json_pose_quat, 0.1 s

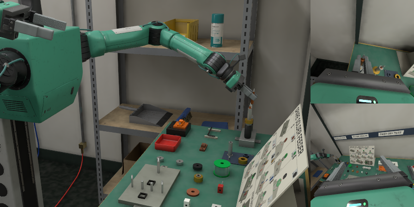R 384 -381 530, 91 31 -28, 31 -95 -3, 110. L 809 360 185, 79 -3 -61, -4 -100 0, 10. Base. Camera 819 -1051 622, -28 90 -33, 96 29 0
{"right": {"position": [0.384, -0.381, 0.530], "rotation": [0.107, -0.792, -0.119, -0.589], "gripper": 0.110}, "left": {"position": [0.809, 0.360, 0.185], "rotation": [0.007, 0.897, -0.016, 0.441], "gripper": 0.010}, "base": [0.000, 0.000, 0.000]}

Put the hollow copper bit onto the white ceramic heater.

{"right": {"position": [0.385, -0.382, 0.529]}, "left": {"position": [0.810, 0.359, 0.180], "rotation": [0.006, 0.909, -0.017, 0.416], "gripper": 0.000}}
